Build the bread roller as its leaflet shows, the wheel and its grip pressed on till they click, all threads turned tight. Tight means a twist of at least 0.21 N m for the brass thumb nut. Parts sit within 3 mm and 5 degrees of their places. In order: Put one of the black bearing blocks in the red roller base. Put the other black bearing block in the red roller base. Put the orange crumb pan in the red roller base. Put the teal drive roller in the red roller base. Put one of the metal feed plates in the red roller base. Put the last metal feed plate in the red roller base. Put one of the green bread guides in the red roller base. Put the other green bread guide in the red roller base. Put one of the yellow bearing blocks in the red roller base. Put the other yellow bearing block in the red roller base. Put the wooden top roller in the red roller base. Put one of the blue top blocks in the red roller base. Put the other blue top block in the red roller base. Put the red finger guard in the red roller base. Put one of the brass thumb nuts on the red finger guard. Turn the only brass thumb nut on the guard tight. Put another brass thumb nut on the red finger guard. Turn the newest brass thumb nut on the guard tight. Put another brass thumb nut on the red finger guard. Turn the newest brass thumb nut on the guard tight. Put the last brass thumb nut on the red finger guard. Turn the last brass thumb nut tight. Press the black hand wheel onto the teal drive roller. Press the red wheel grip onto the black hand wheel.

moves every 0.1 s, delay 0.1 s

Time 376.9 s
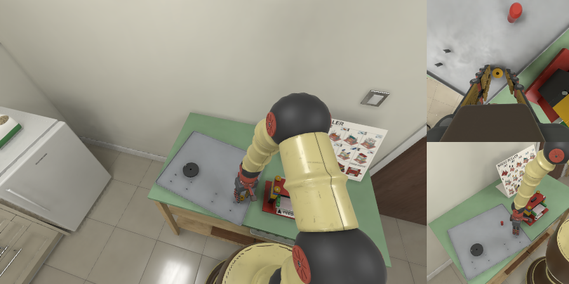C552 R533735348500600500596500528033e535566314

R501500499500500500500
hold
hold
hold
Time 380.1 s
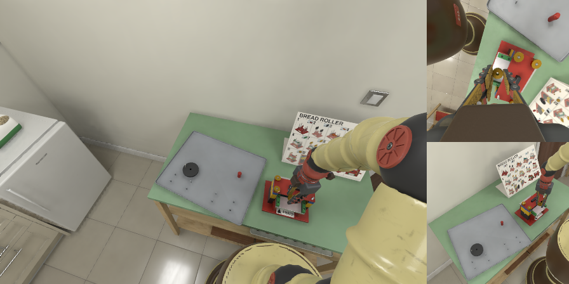C552 R581692331499600500481500598025e554539274

R531493502500480500500
R531492503500479499500
R530493502500479499500
R530492503500480499500
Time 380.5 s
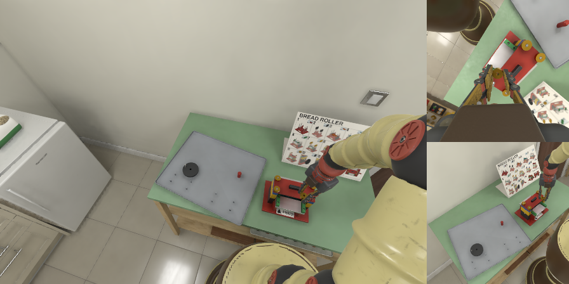C552 R593690332500600500453500588025e558539275

R529493502500480500500
R529495503501481500500
R521505501500486499500
R512515500500492499500
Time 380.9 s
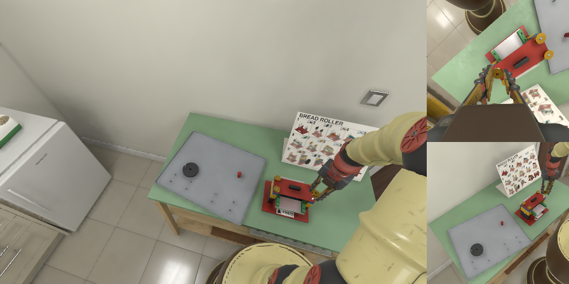C552 R604689333499600500433499574025e563541278

R504517499500496499500
R500511499
R499504498
R498500498
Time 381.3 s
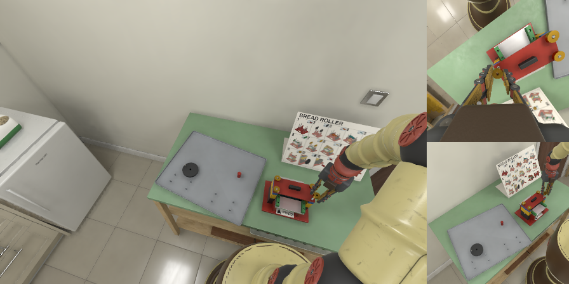C552 R605695333500600500430500572025e566543281

hold
hold
hold
hold
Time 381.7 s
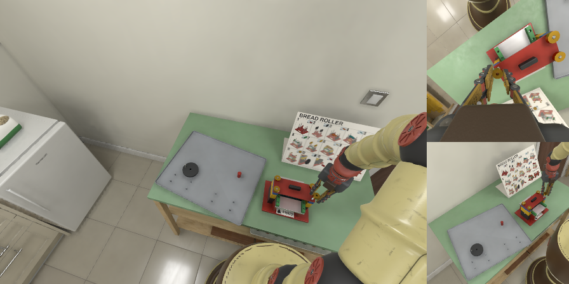C552 R605695333500600500430500572025e566543281

hold
R497498499
hold
hold
hold
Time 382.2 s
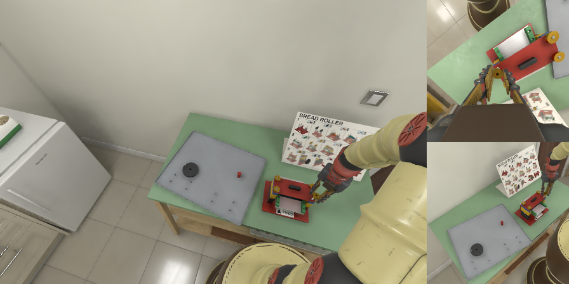C552 R605695333500600500430500572025e565543281

hold
R498501498
R498503498501500500500
R498505498
R499505499
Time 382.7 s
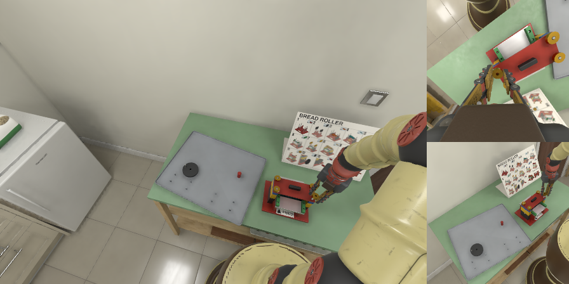C552 R604696333500600501430499572025e566544282

R499505499
R499505499
R499504499
R499504499
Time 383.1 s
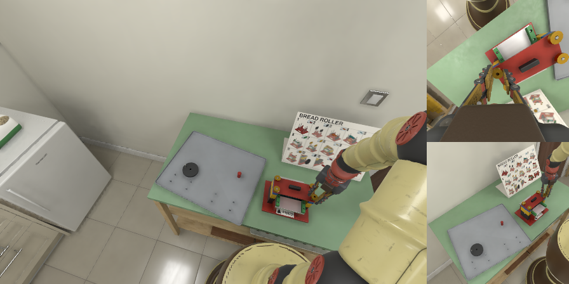C552 R604699333500600501430499572025e567545283

R499502499
hold
hold
R499500499500522500500
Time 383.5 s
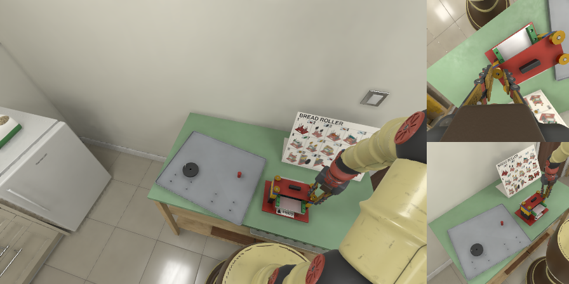C552 R604699333500600501430499572025e568545284

R499500499500544500500
R500500499500557500500
R500500499500557500500
R500500499500558500500
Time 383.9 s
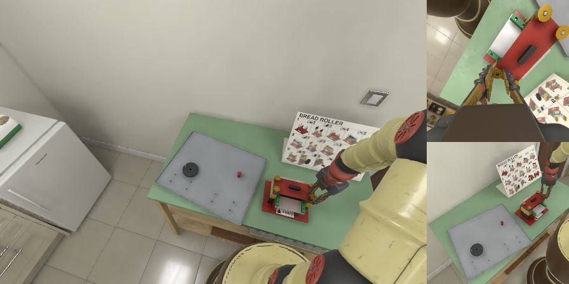C552 R604699333500600501481499598025e568545284

R500500499500558500500
R500500499500558500500
R500500499500557500500
R500500498500558501500
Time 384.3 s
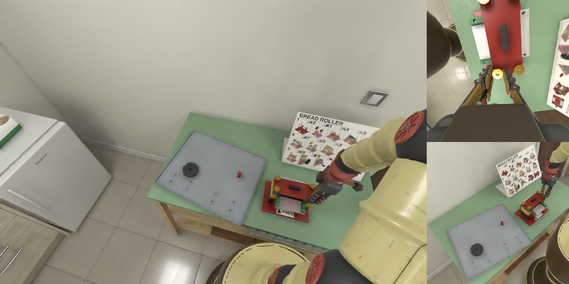C552 R605699333501600501556499583025e568545284

R500500498500558501500
R500500498500558500500
R500500498500558500500
R500500498500558501500
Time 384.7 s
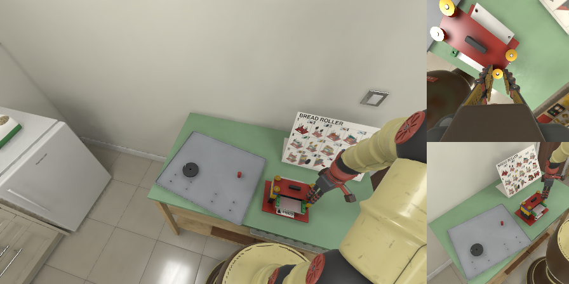C552 R605699333501600501598499518025e568545284

R500500498500558501500
R500500498500557501500
R499500498500557500500
R499500498500558500500
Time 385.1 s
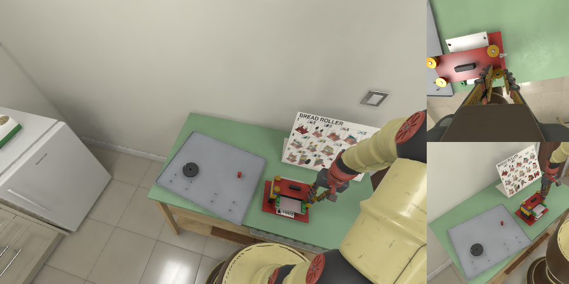C552 R605700333500600501582500443025e568545284

R499500498500558501500
R499500498500558501500
R499500498500558500500
R499500498500558500500
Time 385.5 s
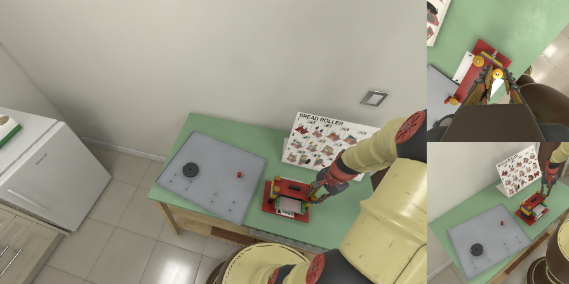C552 R605700333500600501517501401025e568545284

R499500498500558500500
R499500498500558500500
R499500498500558500500
R499500499500558500500
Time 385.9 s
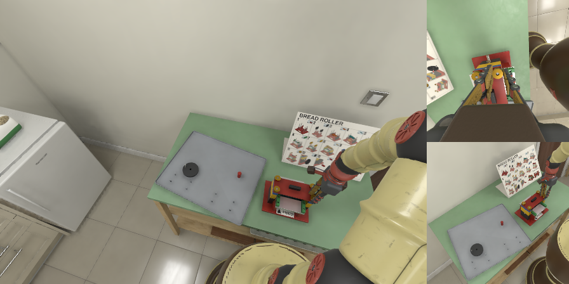C552 R605700333500600501441501419025e568545284

R499500499500558500500
R499500499500558500500
R499500499500558500500
R499500499500557500500
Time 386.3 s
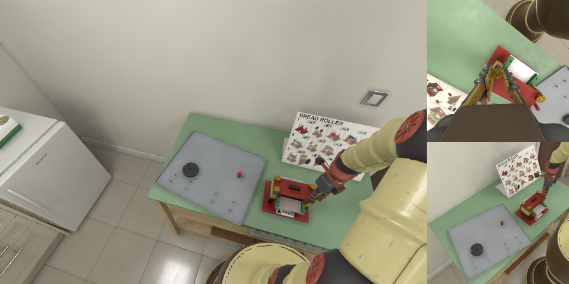C552 R604700333500600500401500485025e568545284

R499501499500554500511
R499501499500536500500
hold
R499501499500503500500
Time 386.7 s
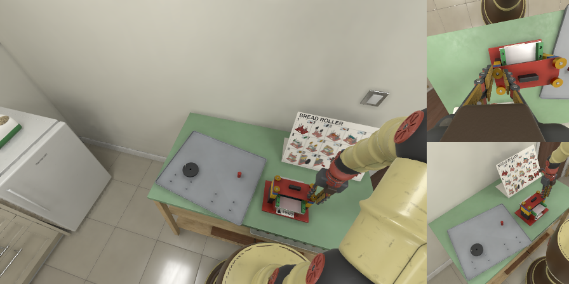C552 R604700333500600500410500544025e568545284

hold
hold
R499497498501496500500
R500497498501477500500
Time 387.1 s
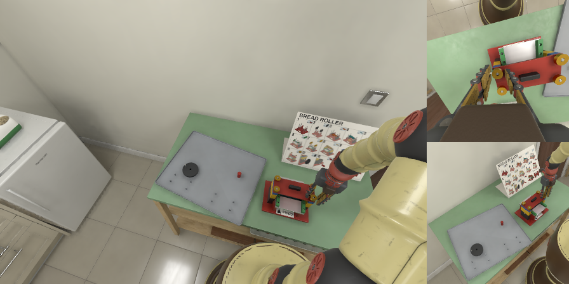C552 R604700333500600500411500545036e567545284

R500498498500456500500
R500499499500444500500
R500499500500441500500
R499498499500441500500
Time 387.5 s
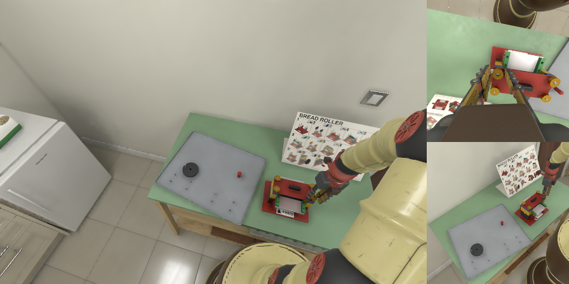C552 R605700333500600501401500487036e568546284

R499498498500441499500
R499498498501441500500
R499499499500441500500
R499499499500441500500
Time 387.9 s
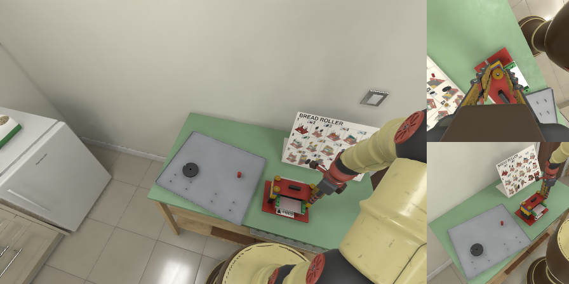C552 R605700333500600501442501418036e568546284

R499499499500440499500
R499498499500441500500
R499498499500441500500
R499498499500441500500
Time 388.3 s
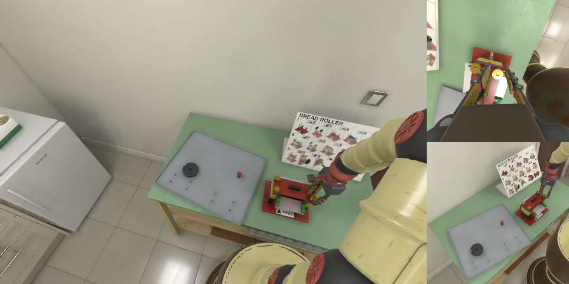C552 R604700333500600500520500402036e568546284

R499499499501441500500
R499498499501441500500
R500498499500441499500
R500498499500440499500
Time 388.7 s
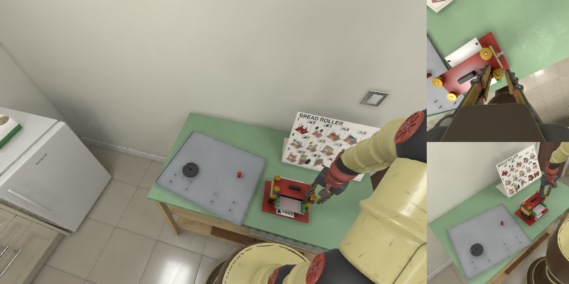C552 R604700333500600501586501448036e568546284

R499499499500440500500
R499499498500441500500
R499499498500441499500
R499498499501441499500
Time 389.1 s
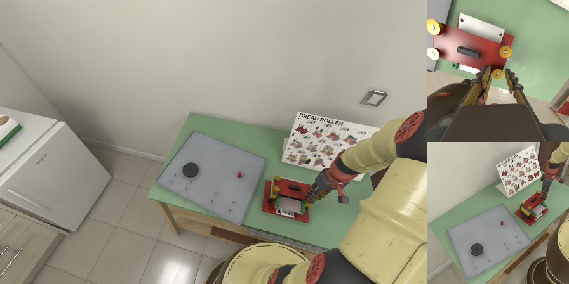C552 R605700333500600501596500528036e568546284

R498498499500441500500
R499498499500441500500
R499499499500441500500
R499499499501441500500
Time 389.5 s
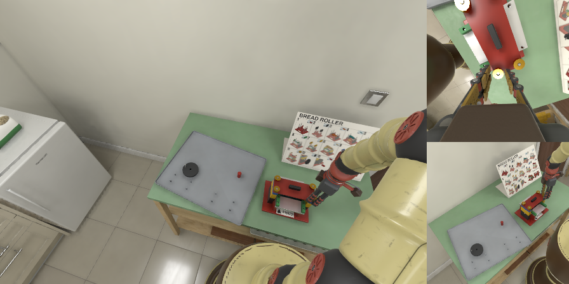C552 R605700333500600501545500589036e568546284

R499498499501441499500
R499498499500441499500
R499498499500444499500
R499499499500463500500
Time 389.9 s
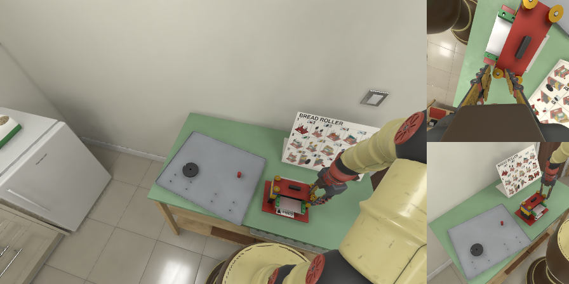C552 R604700333500600500465500594036e568546284

hold
hold
R499498498500500500500
hold
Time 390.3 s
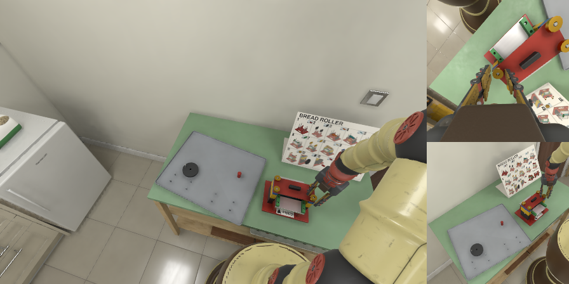C552 R605700333500600501445499584036e568546284

R499498499
hold
R499498499
hold
R499497498
R499497499500500500464
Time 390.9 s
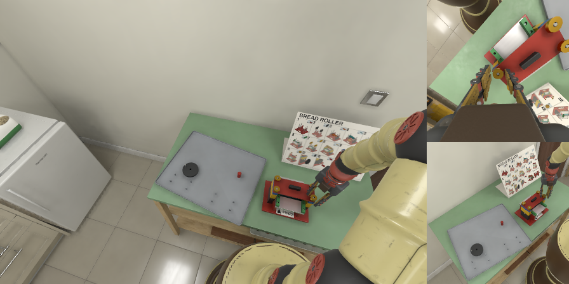C552 R604700333500600501445500584036e568546284

R499497499
hold
hold
hold
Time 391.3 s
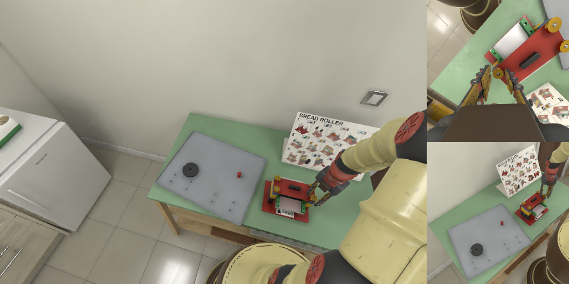C552 R604700333500600500445500584035e567545284

hold
hold
hold
hold
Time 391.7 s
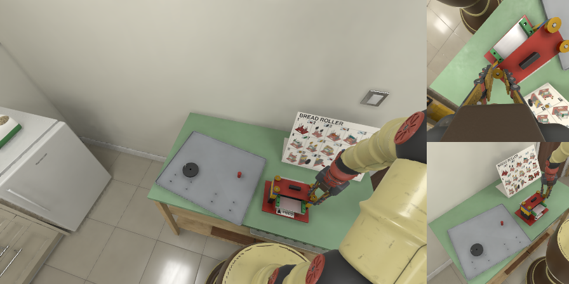C552 R604700333500600501445500584025e568545283

hold
R500498498500504500500
R500498498500523500500
R500499498500544500500
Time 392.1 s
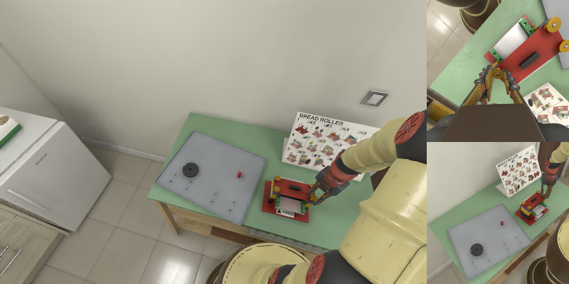C552 R604700333500600501449499586024e568545283

R500499498500557500500
R500499498500559500500
R500499498500560500500
R499499498500560500500
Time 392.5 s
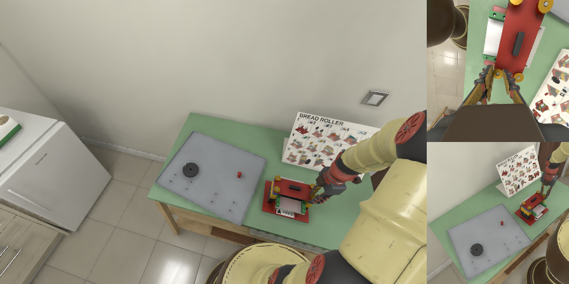C552 R605700333500600501522499598024e568545283

R499499498500560500500
R499499498500560500500
R499499498500560501500
R499499498500560501500
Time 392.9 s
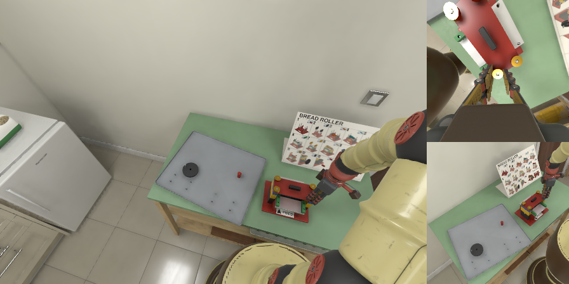C552 R604700333501600501586499550024e567545283

R499499497500560501500
R499499498500560501500
R499499498500560501500
R499499498500559501500
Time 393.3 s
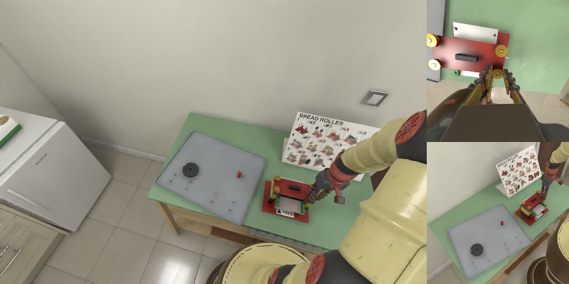C552 R605700333501600501596500471024e567545283

R498499498500559501500
R498499498500560501500
R498499498500560501500
R498499498500559501500
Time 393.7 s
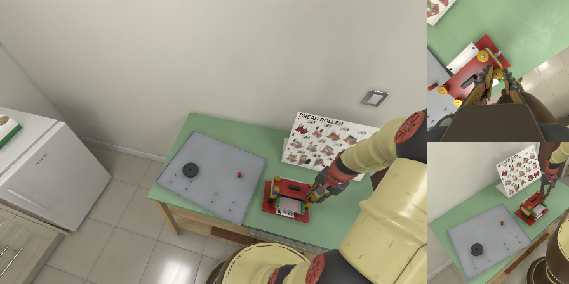C552 R605700333501600501543500410024e567545284

R498499498500559501500
R498499498500560501500
R498499499500560500500
R498499499500559500500
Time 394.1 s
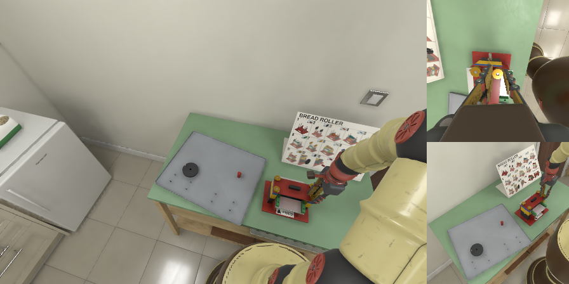C552 R604700333500600501463501407024e567545284

R499499499500559500500
R499499499500560501500
R499499499500560500500
R499499499500559500500
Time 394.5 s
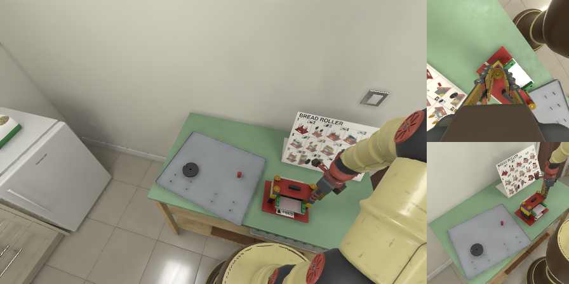C552 R605700333500600501407500464024e568545284

R499499499500559500500
R499499499500555500511
R499499499500536500500
R499499499500515500500
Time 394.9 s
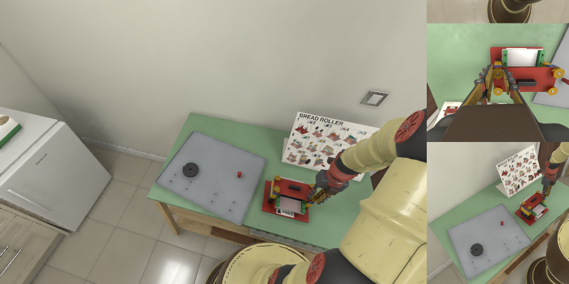C552 R604700333500600500408500539024e568545284

hold
hold
R500498499
R499498499501496500500
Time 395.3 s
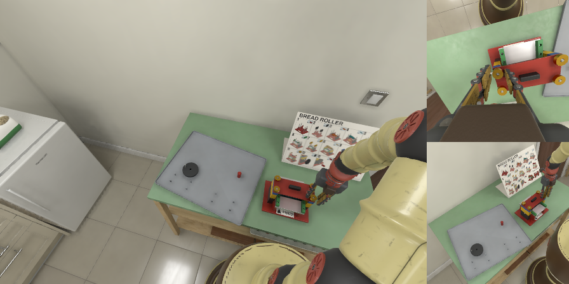C552 R604700333500600500410500545036e568545284

R499498499501478500500
R499498498500456500500
R499498499500443500500
R499498499500441500500
